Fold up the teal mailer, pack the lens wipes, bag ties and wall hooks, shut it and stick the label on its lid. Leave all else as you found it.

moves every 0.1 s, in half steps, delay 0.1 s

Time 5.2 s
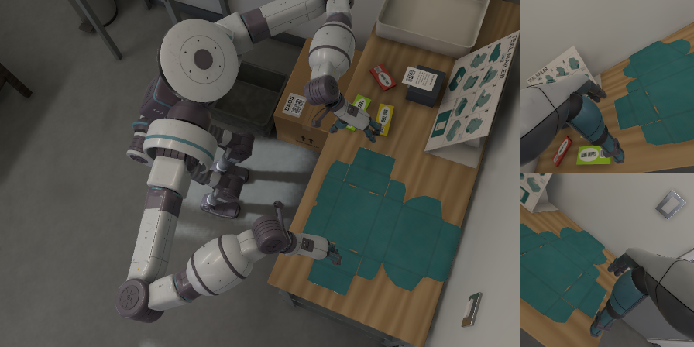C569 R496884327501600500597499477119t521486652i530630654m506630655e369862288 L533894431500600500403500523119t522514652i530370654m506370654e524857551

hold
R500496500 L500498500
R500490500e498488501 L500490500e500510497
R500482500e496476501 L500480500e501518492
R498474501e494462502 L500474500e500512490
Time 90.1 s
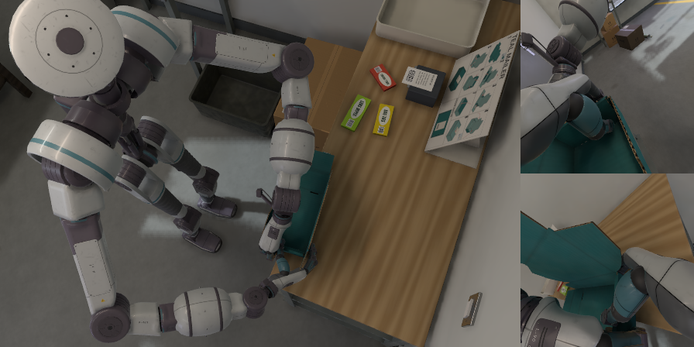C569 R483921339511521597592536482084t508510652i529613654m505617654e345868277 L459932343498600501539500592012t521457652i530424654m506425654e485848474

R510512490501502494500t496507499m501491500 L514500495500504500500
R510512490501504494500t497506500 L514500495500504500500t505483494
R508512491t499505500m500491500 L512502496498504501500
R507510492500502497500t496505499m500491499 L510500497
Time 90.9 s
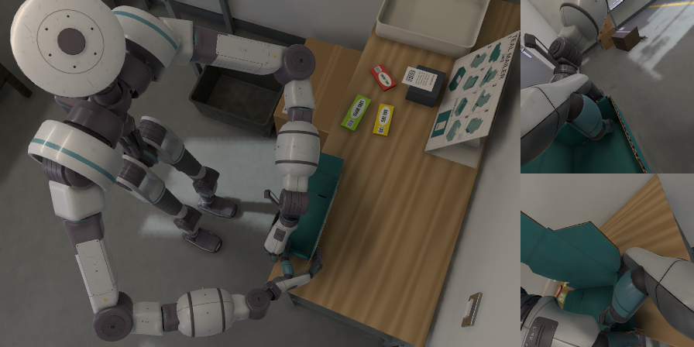C569 R487922337515520597592534478086t513507653i529613654m506614654e345869278 L463932341498600501542500591012t522457652i530424654m506425654e485847472

Rt503501500m500491499
Rt503500500
Rt503499501m500491500
Rt503498501 L500502500500500500500t505485495i499514495m500508496
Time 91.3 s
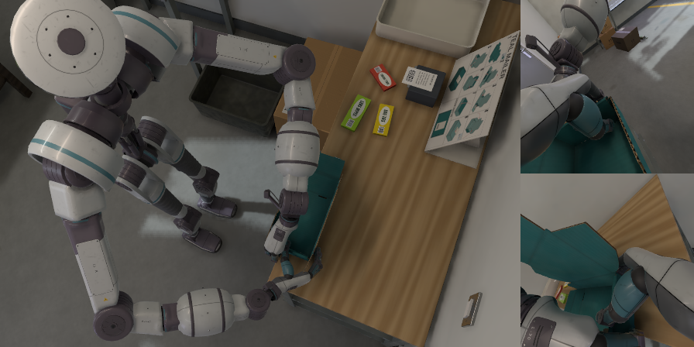C569 R487922337515520597592533479086t518507653i529613654m506613654e345870279 L463931341498600501542500591010t522456651i530425654m506426654e485847472

Lt505484495i499514495m500509496
Rt502498500 L503502500
hold
Rm500494499
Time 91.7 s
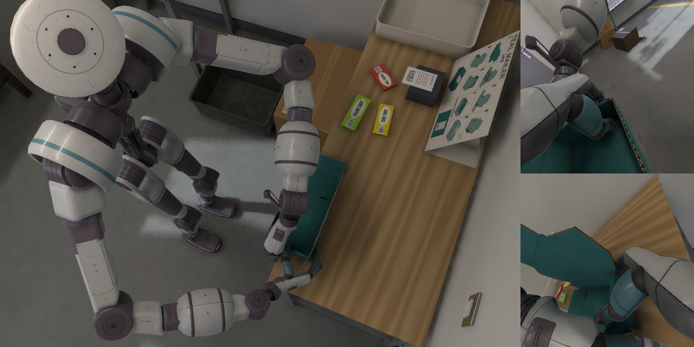C569 R487922337515520597592533479088t522504654i529613654m506611655e345870279 L463932341498600501543500590004t523453651i530429652m505429652e485847472

Rt499499499 Lt502486495i500511496m501507498
Rm500495499
hold
R496506501t498499500m500496500 Lt502484495
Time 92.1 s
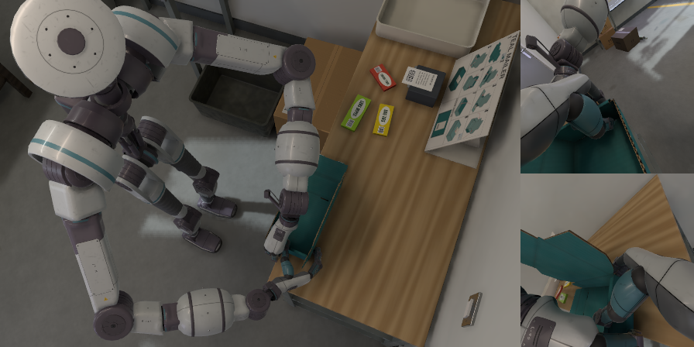C569 R487922337515520597592533479088t522503653i529613654m506611654e345870279 L463932341498600501543500590004t524454651i530429653m506429653e485847472

R496514501
R496520501501502502500m499496500
R497522502500504500500t497499500m499497500 Lt501483494i499512496m500508497
R497526502
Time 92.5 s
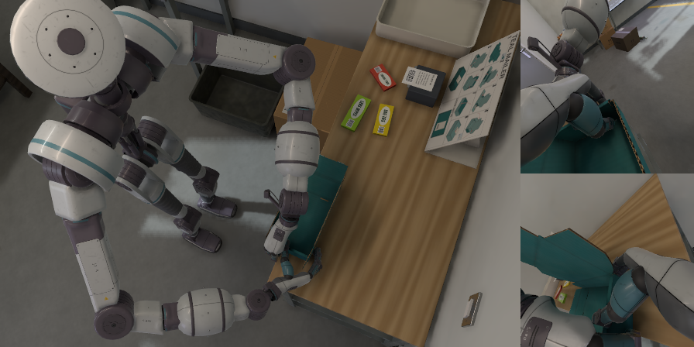C569 R487924337516520597592533478090t525502653i529613654m506611654e345871280 L463932342498600501543500590004t524454652i530429653m506429653e485847472

R495528504500502500500t492501499
R496526505500504500500t488503499m500499500
R496522505t486504500
R496518505498500497500m499500500
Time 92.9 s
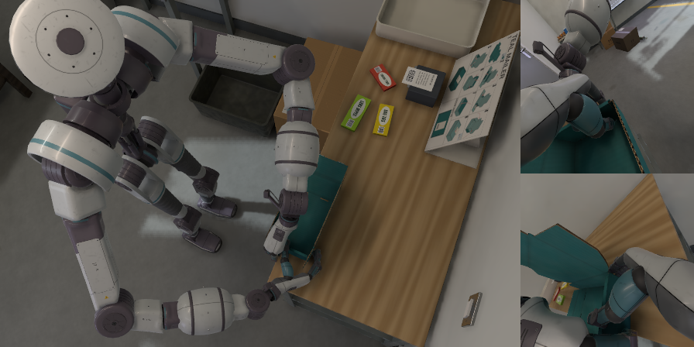C569 R487927336518519596591535476093t533498652i529613654m506611654e345872281 L463932342498600501543500590004t523454652i530430653m506430653e485847472

R496516505t483506500m499501500
Rt478508500
R495506504t484508500i500497500m500499500
R497486500t487506501i500498500m501499500
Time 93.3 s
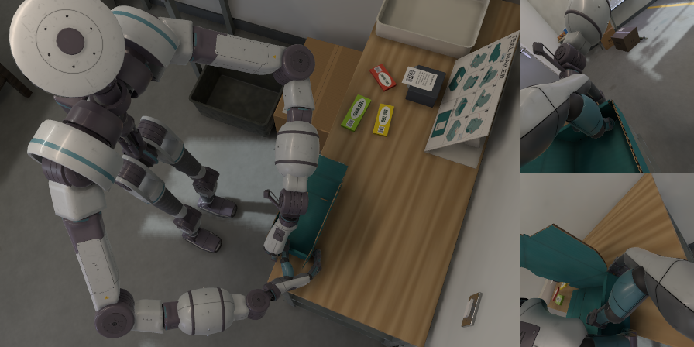C569 R487927336517519597590536476094t533498653i529613654m505612654e345871280 L463932342498600501543500590004t523454652i530430653m506430653e485847472

R495472484t490515501i500492501m501496500
R487470452t494522501i500488501m501492500e478482484
R480476425498502494500t498523499i500486500m500491499e471480484
R476484411500504493500i500489499m500490499e467488492 L500500497500498500500t501482494
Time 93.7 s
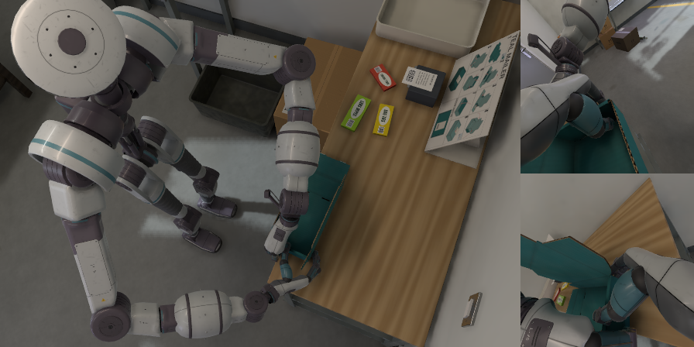C569 R485921330518520596591534476070t523516654i529603655m506609655e341867276 L464932342498600501543500590004t523454652i530430653m506430653e485847473

R477490408500506493500t498487499i500509499m500503500 L501502494500496500500
R478494407498510491500 L502502493500494500500
R485496436497508492500t499483500i500512500
R495500476
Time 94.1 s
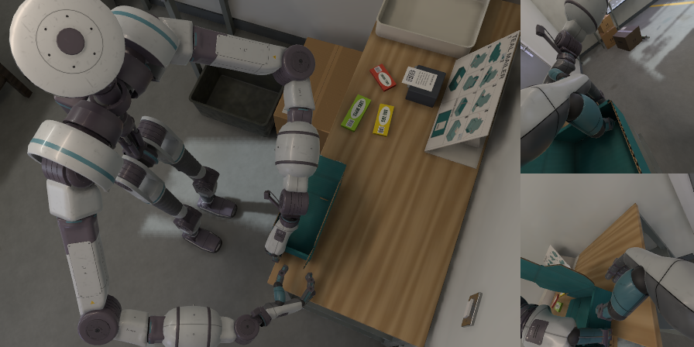C569 R480919310525521595591528470077t521510653i529608654m506608654e334866276 L464932340498600500540500592004t523455652i529430653m506430653e485847472

L500502500
hold
hold
Lt500482493
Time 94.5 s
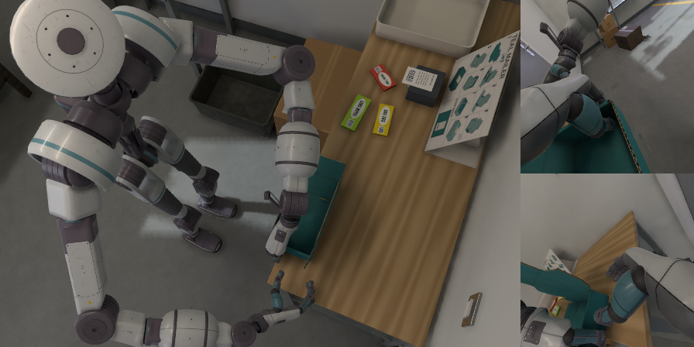C569 R480919309525521594591527469082t521507653i529610655m506609654e334866276 L464932340498600500540500592004t523455652i529430653m506430653e485847472

R502500516501498502500 L498498501
R509498546503494508500 L499498506500502500500
R507498530504496505500
R496496468500504497500 L502500499500498500500
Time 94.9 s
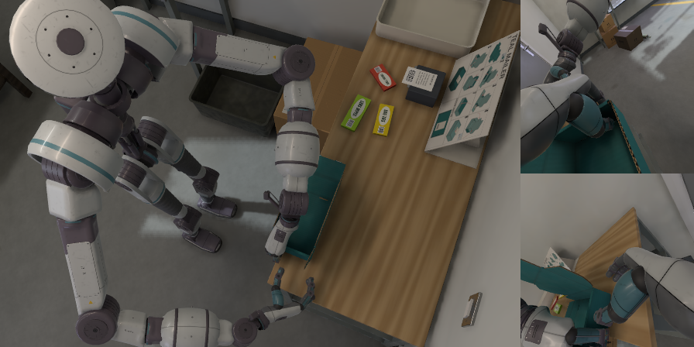C569 R481918315522520595591530472082t521507653i529610655m506609654e336866276 L464932341498600500541500591004t523454652i529430653m506430653e485847472

R486498441498508494500
R489496461 L499500496502498499500
R496500491
hold
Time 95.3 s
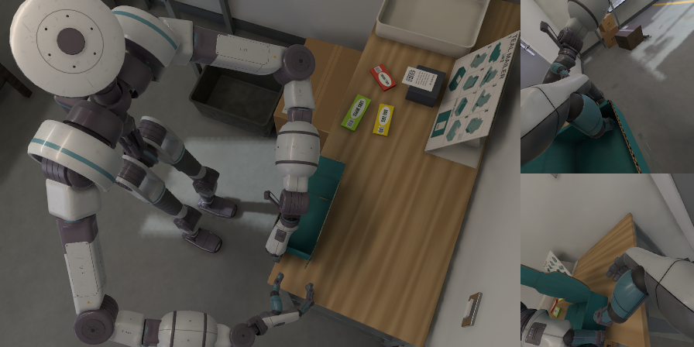C569 R480918306526520594591528469082t521507653i529610655m506609654e333866276 L464932340499600501539500592004t523454652i529430653m506430653e485847472

hold
hold
hold
R498500501 L497498500
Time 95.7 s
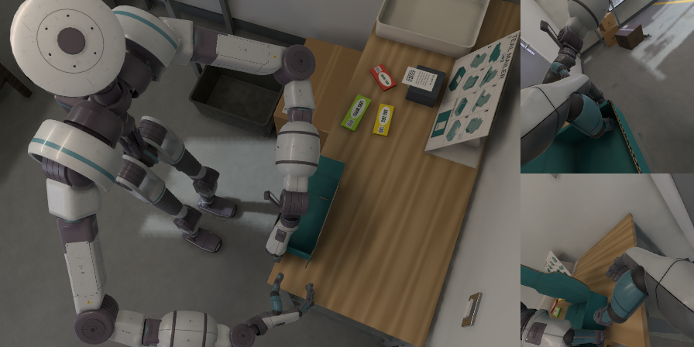C569 R480918307526520594591528469082t521507653i529610655m506609654e334866276 L465932340499600501539500592004t523454652i529430653m506430653e485847472

R498500501
Lt499482493
hold
R500500500
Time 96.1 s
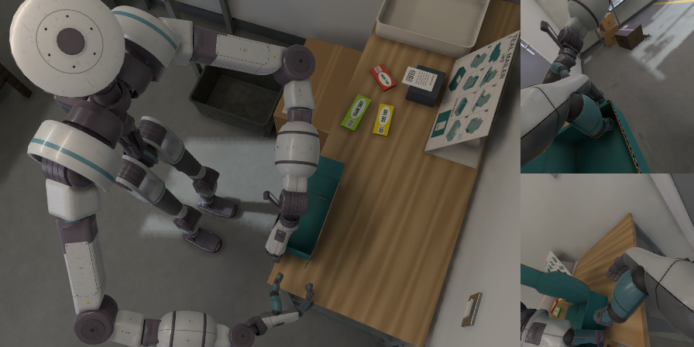C569 R480918307526520594591528469082t521507653i529610655m506609654e333866276 L464931340499600501539500592004t522454652i529430653m506430653e485847472

R496498501497498500500t500503500i500498500m500498500 Lt499486495i500508497m500505498
R476486505490494500500t500507500i500495500m500495500e485472479 L500500500499500498500t500495498i500503499m500502499
R457474509483490500500i500491500m500491500e470452465 L498498501498500494500t500501500i500499500m500499500
R447468512480486500500t500506500i500495500m500495500e463444463 L497498502497500492500
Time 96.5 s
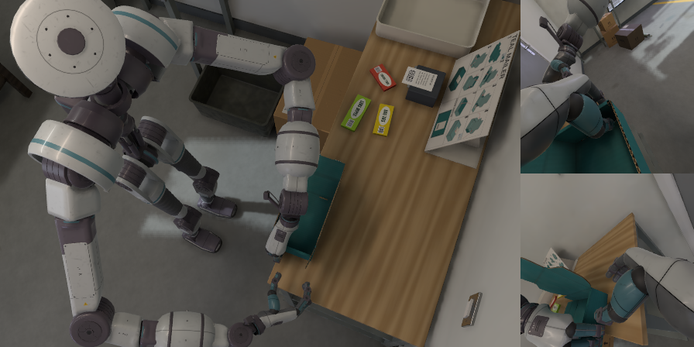C569 R475915307523527594592525471073t522512653i529605655m506605654e330861272 L465931340501600500539500592006t522456652i529430653m506430653e485847473

R443470514478484501500t500505500i500495500m500495500 L496498501497500492500i500499500m500499500
R447468512478484501500i500496500m500496500 L498498501497500492500t500500499i500499500m500499500
R451468514477484499500t500499500i500499500m499500500 L500490500497500492500t500502500i500497500m500497500
R457470519473478497500t500506500i500496500m500498500 L497456502t500508500i500491500m500492500
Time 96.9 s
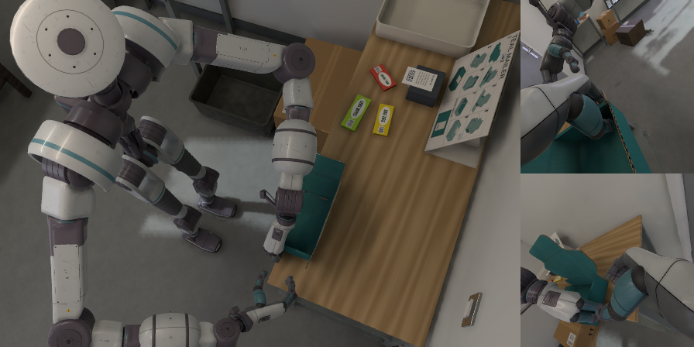C569 R463909311512542590595521477063t522516653i529600655m506599654e322848265 L464930341506600498539500592009t522457652i529428653m506427654e485847474

R465468523469470495500t500501500i500499500 L495416506t499513501i500487501m500488501
R475470523469470495500t500503500i500498500 L502404516500496503500t499514501i500485502m500486501e519450526
R482478523473472497500t500499500 L510416530502490506500t499513500i500486501m500487500
R490484520475474496500 L523440555503480510500t500511500i500487500m500488500
